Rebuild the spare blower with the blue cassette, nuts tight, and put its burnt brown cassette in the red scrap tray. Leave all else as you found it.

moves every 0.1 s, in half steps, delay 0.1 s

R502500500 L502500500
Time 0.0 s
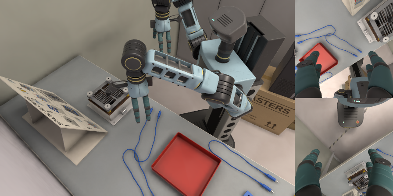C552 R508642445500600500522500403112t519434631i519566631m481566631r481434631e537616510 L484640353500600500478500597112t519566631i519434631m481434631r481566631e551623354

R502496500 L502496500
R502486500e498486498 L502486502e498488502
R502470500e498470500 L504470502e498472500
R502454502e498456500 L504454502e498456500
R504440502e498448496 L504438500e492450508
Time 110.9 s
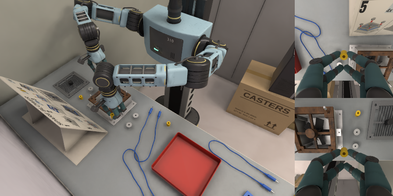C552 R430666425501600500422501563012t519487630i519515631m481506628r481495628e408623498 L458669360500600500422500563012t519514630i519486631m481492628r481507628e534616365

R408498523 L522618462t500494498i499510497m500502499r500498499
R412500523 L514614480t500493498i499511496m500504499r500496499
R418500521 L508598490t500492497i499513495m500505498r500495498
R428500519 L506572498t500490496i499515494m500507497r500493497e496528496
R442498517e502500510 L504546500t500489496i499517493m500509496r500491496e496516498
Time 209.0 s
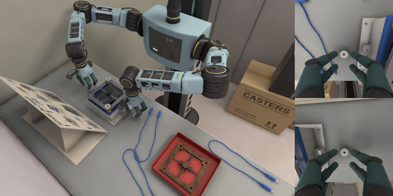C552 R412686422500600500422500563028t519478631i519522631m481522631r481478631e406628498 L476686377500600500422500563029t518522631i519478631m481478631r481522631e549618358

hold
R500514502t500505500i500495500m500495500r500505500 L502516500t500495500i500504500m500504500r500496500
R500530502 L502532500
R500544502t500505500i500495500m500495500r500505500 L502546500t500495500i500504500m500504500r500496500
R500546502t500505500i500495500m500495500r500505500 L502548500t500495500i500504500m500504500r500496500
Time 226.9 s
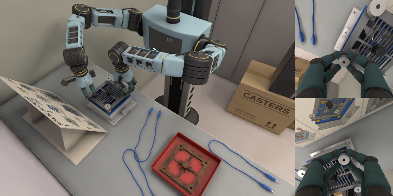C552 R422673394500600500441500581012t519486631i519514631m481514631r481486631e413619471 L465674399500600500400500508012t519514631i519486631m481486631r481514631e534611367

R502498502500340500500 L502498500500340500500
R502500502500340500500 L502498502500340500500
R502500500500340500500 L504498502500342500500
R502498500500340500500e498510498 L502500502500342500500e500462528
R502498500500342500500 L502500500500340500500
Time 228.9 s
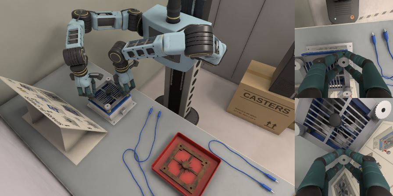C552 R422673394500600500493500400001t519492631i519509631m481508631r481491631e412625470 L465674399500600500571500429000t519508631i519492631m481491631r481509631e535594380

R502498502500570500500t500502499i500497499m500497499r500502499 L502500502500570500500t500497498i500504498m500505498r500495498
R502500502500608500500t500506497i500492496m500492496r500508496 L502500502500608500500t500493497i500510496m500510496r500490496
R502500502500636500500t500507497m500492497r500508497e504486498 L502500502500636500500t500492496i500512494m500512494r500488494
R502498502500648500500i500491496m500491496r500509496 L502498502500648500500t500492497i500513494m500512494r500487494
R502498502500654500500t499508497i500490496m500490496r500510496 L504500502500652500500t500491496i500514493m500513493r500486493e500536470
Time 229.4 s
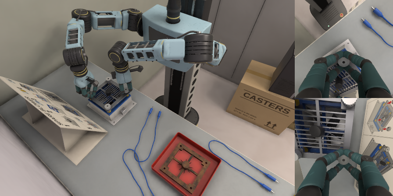C552 R422674394500600500436500423000t519494631i519506631m481506631r481494631e412624470 L465674399500600500516500401000t519505631i519493631m481495631r481507631e535598376

R502498502500654500500t499508496i500489495m500489495r500511495 L504500502502654500500m500513494
R502498502500654500500t500509496i500488495m500488494r500512495 L504500500502654500500
R502498502500654500500t500510496i500487494m500486494r500513494 L502498500500656500500
R502498500500656500500 L502498500500654502500
R502498500500656500500e506486498 L502498500500654502500e498532482
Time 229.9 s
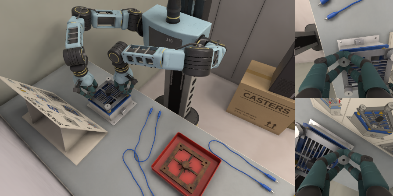C552 R422674395500600500402500520000t519494631i519506631m481506631r481494631e412621471 L465674399501600500420501439000t519504631i519493631m481495631r481506631e534606370

R502498500500656500500t500510495m500487493 L504500500500654502500
R502498500500654502500 L504500502500656500500
R502498502500654502500m500486493 L504500500500656500500
R502500500500654500500 L502500500500654500500
R502498502500656500500e508482496 L502498500500654500500e496526490
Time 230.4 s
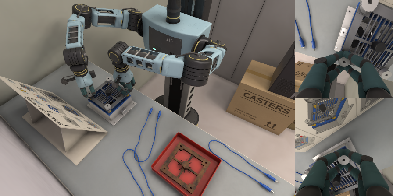C552 R422674395500600500473500596000t519495631i519506631m481506631r481494631e413619471 L465674399501600500409500542000t519504631i519493631m481495631r481507631e534613367

R502498500500656500500 L502498502500654500500
R502498500500656500500 L502500500500654502500
R502498500500654500500 L502500500500654502500
R502498502500654500500i500486493e510480496 L502500500500656500500
R502500502500654500500 L504498502500656500500
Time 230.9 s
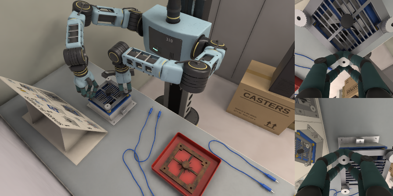C552 R422674394500600500573500569000t519495631i519506631m481506631r481495631e414615471 L465674399500600500495500600000t519504631i519493631m481495631r481507631e533618365

R502498500500654500500 L502498502500656500500e496518496
R502498500500654500500 L504500502500654500500
R502498500500656500500 L502500500500654500500
R502498502500656500500 L502500500500654500500
R502498502500656500500e514478494 L502500500500654500500
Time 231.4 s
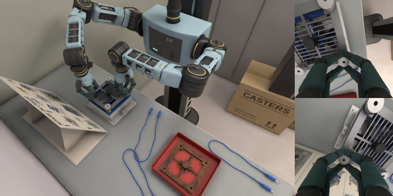C552 R422674394499600500595500468000t519495631i519506631m481506631r481495631e416611471 L465674399500600500586500551000t519504631i519493631m481495631r481506631e532622364

R502498502500646500500 L502498502500648500500
R502498502500606500500 L504498502500606500500
R502498500500560500500 L504498502500560500500
R502498502
Rt499508496i500488494m500488494r500511495 Lt500494498i500510496m500509496r500490496
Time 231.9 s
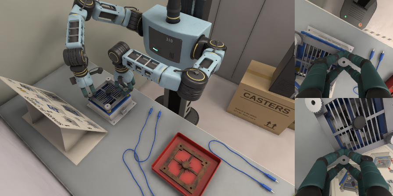C552 R422674394500600500544500410000t519495631i519506631m481506631r481495631e419607470 L465674399500600500597500475000t519504631i519493631m481495631r481506631e532626363

Rt499507497i500490496m500490496r500509496
Lt500494497i500512495m500510495r500488495
R502498502500472500500t500503499i500495498m500495498r500504498 L502500500500474500500t500495497i500511495m500508495r500490495
R502498502500426500500t500500499i500500499m500499500r500499500 L502500500500426500500t499501499i500504498m500502498r500497498
R502500502500382500500t500491500i500508500m500508500r500492500 L502498502500382500500t499507500i500496499m500494499r500505499e502482504
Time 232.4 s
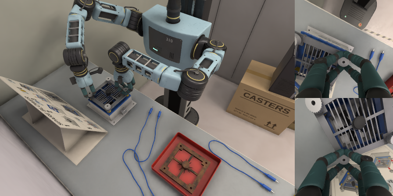C552 R422674394500600500549500413000t519494631i519507631m481506632r481494631e419607470 L465674399500600500598500480000t519505631i519493631m481494631r481506631e532626363

R502500500500354500500 L502498502500354500500t500509500i500493500m500492500r500508500
R502500500500344500500m500508499e490522498 L502498500500344500500
R502498500500342500500m500505499 L502498500500342500500i500493500r500506500
R502498502500342500500m500502500 L502498500500340500500i500497500r500503500
R502498502500340500500 L502500502500340500500i500499500r500501500
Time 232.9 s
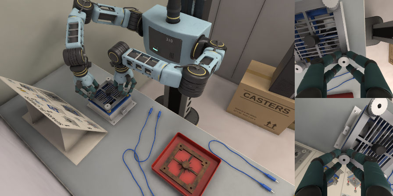C552 R422674394500600500600500496012t519486631i519514631m481514631r481487631e416611471 L465674399500600500569500573012t519514631i519486631m481486631r481514631e532622364

R502500502500340500500 L502498500500340500500e504474506
R502500502500340500500m500499500 L502498502500342500500
R502498500500342500500 L504498500500342500500
R502498500498342500500e496514498 L504500502500340500500
R502498500498340500500 L502498500500340500500
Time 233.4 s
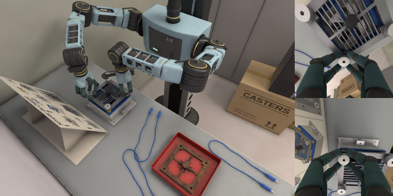C552 R422674395500600500547499588013t519486631i519514631m481514631r481486631e414616471 L465674399500600500464500593012t519514631i519486631m481486631r481514631e533617365

R502498502498340502500 L502498502500340500500e502470512
R504498502500340502500 L502498502498342500500
R504500502500340500500 L502498502498342500500
R502500502500340500500 L502500500500340500500
R502500500500342500500 L502498500500340500500e502468518
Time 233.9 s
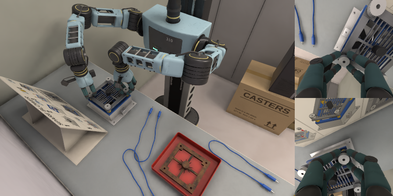C552 R422673394500600500441500581013t519486631i519514631m481514631r481486631e413619471 L465674399500600500400500509012t519514631i519486631m481486631r481514631e534612367

R500498500500342500500 L502498500500340500500
R502498502500342500500e498512498 L502498500500340500500
R502498502500340500500 L502498502500340500500
R502498502500340500500 L502498502500342500500
R502498502500340500500 L502498500500342500500
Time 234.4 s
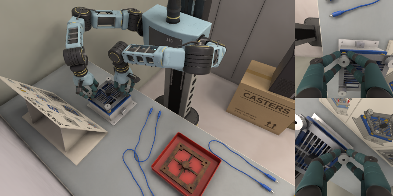C552 R422673394500600500402500482013t519486631i519514631m481514631r481486631e412622471 L465674399500600500449500414012t519514631i519486631m481486631r481514631e535605371

R502500500500340500500e498510496 L502498500500342500500e500460532
R502498500500340500500 L502498500500340500500
R502500500500340500500 L502498500500340500500
R504498502500368500500 L504498500500366500500
R502498502500416500500 L502498500500416500500
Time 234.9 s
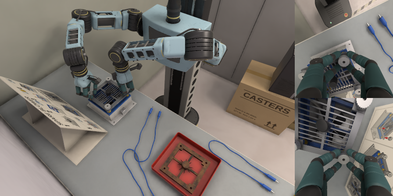C552 R422673394500600500473500404013t519486631i519514631m481514631r481486631e412624470 L465674399500600500555500417012t519514631i519486631m481486631r481514631e535597377

L502500500500460500500
hold
hold
hold
R504500500500504500500t500506500i500494500m500495500r500505500 L504498502500504500500t500496500i500505500m500505500r500495500
R504500500500508500500 L502498502500508500500
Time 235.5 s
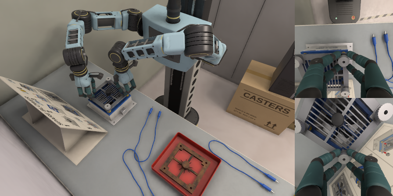C552 R421673395500600500499500400013t519486631i519514631m481514631r481486631e411625470 L465674399500600500575500434012t519514631i519486631m481486631r481514631e535594380

R502500500500510500500t500506500i500494500m500495500 L502498502500512500500t500496500i500505500
R502498500500512500500t500506500i500494500m500494500r500505500 L502498500500514500500t500496500i500505500m500505500r500495500
R502498502500520500500i500495500m500495500r500505500 L502500500500520500500t500496500i500505500m500505500r500495500
R502498502500534500500i500498500m500495500r500505500 L502500500500534502500t500496500i500505500m500505500r500495500
R502498502500570500500t500505498i500493497m500494498r500505498 L502500502500570502500t500496500r500496500
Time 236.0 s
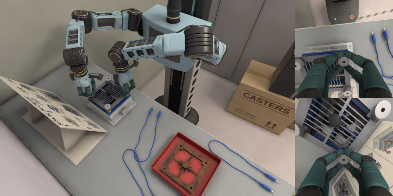C552 R422673394500600500491500400000t519493632i519508632m481507631r481492631e411625470 L465674399501600500570500428000t519508631i519492631m481492631r481508631e535595379

R502500500500608500500t500506497i500491496m500493497r500506497e504488498 L504500502500608500500t500497499i500506498m500506498r500494498
R502500500500636500500 L504500500500636500500t500494497i500512495m500511495r500489495
R502498500500648500500t500507497i500490496m500491496r500508497 L504500500500648500500t500493496i500514493m500512494r500486493
R502498502500654500500t499508497i500488495m500490495r500510496 L502500502500652500500t500492496i500514493m500513493r500486493
R502498502500654502500t499509496i500487494m500488494r500511495 L502498502500654500500i500514493r500485493
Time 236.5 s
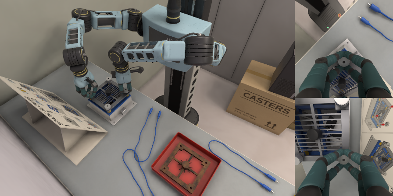C552 R422674394500600500428500430000t519494632i519506632m481506632r481494631e412623470 L465674399500600500506500400000t519506630i519494632m481495631r481507632e535600374

R502498502500656502500i500487494r500512495e504486500 L502498500500654500500i500514493e496534478
R502498502500654500500t500510495i500486493m500487493r500512494 L502498500500654500500m500513494
R502498502500654500500 L504498500500654500500
R502498500500654500500 L502500500500654500500
R502498500500656500500t500511495i500485492m500486493r500513493e506484498 L502500500500656502500
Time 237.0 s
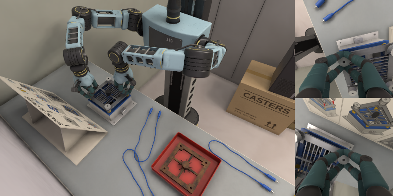C552 R422674395500600500405500531000t519494631i519506632m481506631r481494631e412621471 L465674399501600500414501448000t519505630i519494631m481495631r481506632e534607369

R502498500500656500500 L502500500500656502500
R502498502500656500500 L502498502500654502500
R502498500500654500500i500485493 L502500502500654500500e496526490
R502498502500654500500 L502500500500654500500
R502498500500654502500 L502498500500654500500
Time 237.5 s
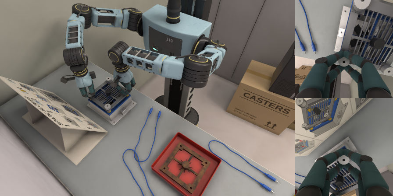C552 R422674394500600500483500599000t519495631i519505631m481506631r481495631e413618471 L465674399500600500414500552000t519505630i519494631m481495631r481506632e534614366

R502498502500656500500e510478496 L502498500500654500500
R502498500500656500500 L504498502500656500500
R502498502500654500500 L502500502500656500500
R502498500500654500500 L504500502500656500500
R502498502500654500500 L502500502500654500500e498520494
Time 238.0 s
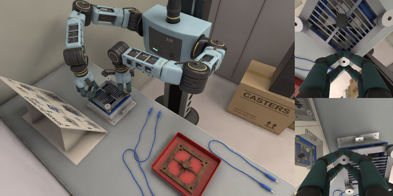C552 R422674394500600500580500560000t519495631i519506632m481506631r481495631e415614471 L465674399500600500506500600000t519505630i519494631m481495631r481506632e533619364

R502498502500656500500 L504500502500654500500
R502498502500656500500 L502498500500654500500
R502498502500656500500 L504500500500654500500
R502498500500654500500e516478494 L502500500500656500500
R502498500500646500500 L504500502500648500500
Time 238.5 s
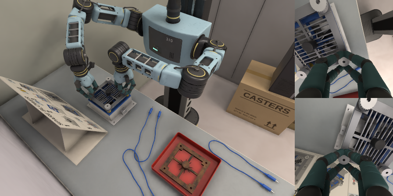C552 R422674394499600500590500457000t519495631i519506632m481506631r481495631e417611471 L465674399500600500591500541000t519505630i519494631m481495631r481506632e532624363

R502498500500606500500 L504498502500606500500
R502498502500560500500 L502498500500560500500
hold
R502498502
Rt499508497i500489495m500490495r500509496 Lt499495498i500510495m500509495r500490495
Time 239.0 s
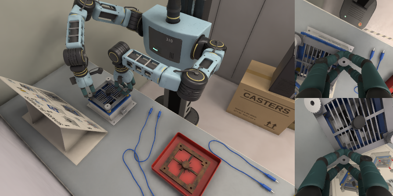C552 R422674394500600500544500410000t519495631i519506632m481506631r481495631e419607470 L465674399500600500597500474000t519505630i519494631m481495631r481506632e532627363

hold
R502498500500474500500t499506497i500490495m500491496r500507496 L504500502500472500500t500496499i500509496m500508496r500491496
R502498500500426500500t500500498i500497497m500498498r500501498 L504500502500426500500t500501499i500502497m500501498r500498497e502486502
R502498500500382500500t500494499i500505499m500505499r500494500 L504498500500382500500t500506500i500495499m500494499r500505499
R502498502500354500500t500492500i500508499m500508500r500492500 L502498500500356500500t500508500i500492500m500491500r500509500
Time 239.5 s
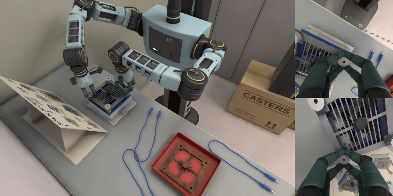C552 R422674394500600500555500416000t519494631i519506632m481506631r481494631e418608470 L465674399500600500599500487000t519506631i519494631m481495631r481505631e532626363

R502498502500344500500t500490501i500509500 L502498502500344500500i500492501m500491501r500511502
R500498502500342500500t500492500e490520498 L502498500500340500500i500493501r500507501
R502500500500340500500t500498500i500502500 L502500500500340500500m500498500r500503500
R502498500500340500500 L502498500500340500500i500499500e504476506
R504500502500340500500 L502498502500340500500r500499500
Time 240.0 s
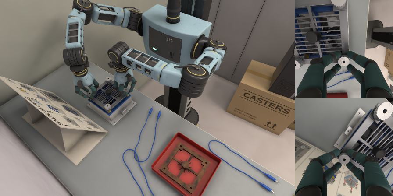C552 R421674394500600500600500507015t519484631i519515631m481514631r481486631e416612471 L465674399500600500560500580012t519514631i519485631m481485631r481515631e532622364

R502498502500342500500t500501500 L502498502500340502500
R502500502500342500500 L502498502500342500500
R502498502500340500500e494514498 L502498500500342500500e504472510
R502498500498340500500 L502498500500342500500
R502498502498340500500 L502498500498340500500
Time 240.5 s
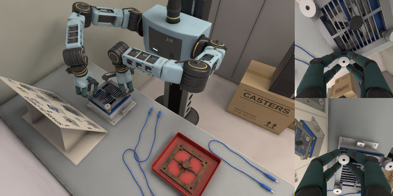C552 R422674394500600500537500593013t519486631i519514631m481514631r481486631e414617471 L465674399500600500454500589013t519514631i519485631m481486631r481514631e533617365

R502498502498340500500 L504498502498340500500
R502500502500342502500 L502500502500340500500
R502500500500342502500e498512496 L502498502500340500500
R502498500500342500500 L502498500500340500500e502466518
R502498502500340500500 L502498500500342500500
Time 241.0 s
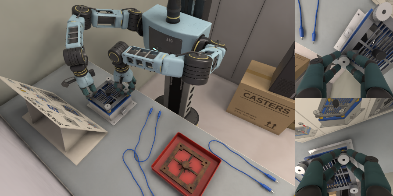C552 R422674394500600500433500574013t519486631i519514631m481514631r481486631e413620471 L465674399500600500400500497013t519514631i519485631m481486631r481514631e534611367

R502498502500340500500 L502498500500342500500
R502500502500340500500 L502498502500342500500
R502500500500340500500 L502498502500340500500
R502500500500340500500e498510496 L502498500500340500500e500462528
R502498500500340500500 L502500500500340500500
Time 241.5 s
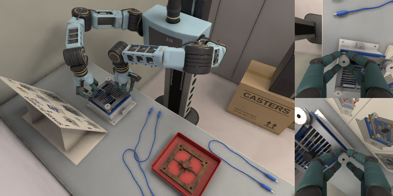C552 R421674395500600500404500471013t519486631i519514631m481514631r481486631e412623470 L465674399500600500459500409013t519514631i519485631m481486631r481514631e535604371

R502498502500342500500 L502498500500340500500
R502498502500342500500 L504498500500340500500
R502498502500368500500 L502498500500368500500
R502498500500414500500 L502500500500416500500
hold
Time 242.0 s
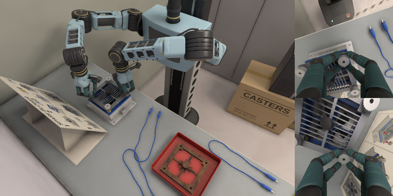C552 R421673395500600500481500402013t519486631i519514631m481514631r481486631e411625470 L465674399500600500563500422013t519514631i519485631m481486631r481514631e535596378

R504500500
hold
hold
L504498502500500500500
hold
R502498502500502500500t500505500i500496500m500495500r500504500 L502498502500502500500t500496500i500505500m500504500r500495500
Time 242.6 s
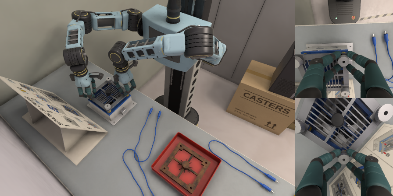C552 R422674394500600500499500400013t519486631i519514631m481514631r481486631e411626470 L465674399500600500575500434013t519514631i519485631m481486631r481514631e535595379

R502498500500506500500 L502498502500506500500
R502498500500510500500t500505500i500496500m500495500r500504500 L502500500500510500500t500496500i500505500r500495500
R502498500500512500500t500505500i500496500m500495500r500504500 L502500500500512500500t500496500i500505500m500504500r500495500
R502498502500516500500t500505500i500496500m500495500r500504500 L502500500500516500500t500496500i500505500m500504500r500495500
R502498502500524500500t500505500i500496500m500495500r500504500 L502498502500524502500t500496500i500505500m500504500r500495500
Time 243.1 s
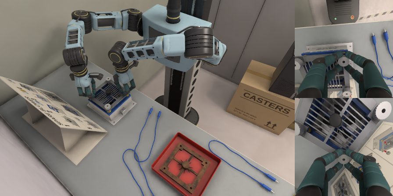C552 R422673394500600500494500400002t519492631i519510631m481508631r481490631e411625470 L465674399501600500572500430002t519509631i519491631m481490631r481508631e535595379

R502500502500550500500i500496500r500504500 L502498502500550502500t500496501m500504501
R502500500500590500500t500503499i500496499m500496498r500503499e504488498 L502498502500590500500t500498500i500502499m500503500r500498499
R502500500500624502500t500507497i500490496m500489495r500510496 L502500500500624500500t500495498i500509496m500507497r500490496
R502498500500644500500t500512494i500484492m500482491r500516492 L502500500500644500500t500491495i500517492m500513493r500483492
R502498502500652500500t500515492i500480489m500478488r500520489 L504500500500650500500t500487493i500523488m500520489r500477488
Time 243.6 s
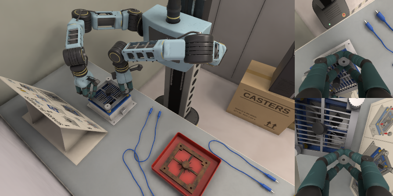C552 R422674394500600500444500417000t519494631i519507631m481506631r481493631e412624470 L465674399500600500526500404000t519506631i519493632m481494631r481507632e535599376

R502498502500654500500t500516491i500478487m500477486r500522487 L504500502500654500500t500486492i500525486m500521488r500475486e498534474
R502498502500654500500 L504500502500654500500
R504498502500654500500t499515492i500479488r500521488 L504500502500654500500r500477486
R504498500500654500500m500480488e506484498 L502500500500654500500
R502498500500656502500 L502498500500654502500
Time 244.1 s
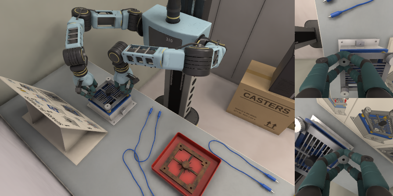C552 R422674395500600500400500510000t519495631i519506631m481503630r481496630e412622471 L465674399501600500428500431000t519503629i519496631m481494631r481505632e534606370

R502498500500656502500m500479487 L502498500500654502500
R502498500500656502500 L502500502500654502500
R502498500500654500500 L502500502500656500500e496528488
R502498500500654500500 L504500500500656500500
R502498500500654500500e508482498 L502500500500656500500
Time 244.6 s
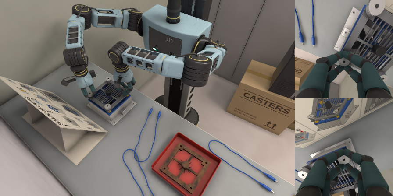C552 R422674394500600500462500593000t519495631i519506631m481504631r481497629e413619471 L465674399500600500405500532000t519503629i519496631m481494631r481505631e534613367

R502498502500656500500 L504498502500654500500
R502498502500656500500 L504500500500654500500
R502498502500654500500 L504500500500654500500
R502498502500654500500 L502500502500654500500e498524492
R502498502500654500500 L504500500500654500500t499489495r500476486
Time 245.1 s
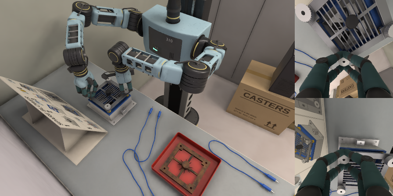C552 R422674394500600500565500576000t519495631i519506631m481505631r481497629e414616471 L465674399501600500484500599000t519502629i519495632m481495631r481505632e533618365

R502498502500656500500e512478494 L502500500500656500500
R502498502500656500500 L502500502502656500500
R502498502502656500500t500513493i500483490m500479488r500514492 L504500504502656500500
R502498500500656500500t500512495i500485492m500480490r500512494 L504500502500654500500r500478486e498518496
R500498502500654500500 L502500500500654500500r500477486
